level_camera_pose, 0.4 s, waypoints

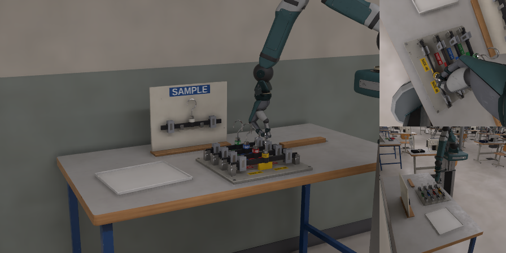R 290 442 1711, 46 80 -39, -61 60 52, 0, tips 15 44 123, 23 50 125, 5 48 124. Base. Camera 593, 0 23 97, 100 1 0
R573610678546580461439560552000t500500500i500500500m500500500 B500500500

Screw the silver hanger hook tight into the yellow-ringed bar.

R571611678503580440497560580000t502515494i497489495m500496498
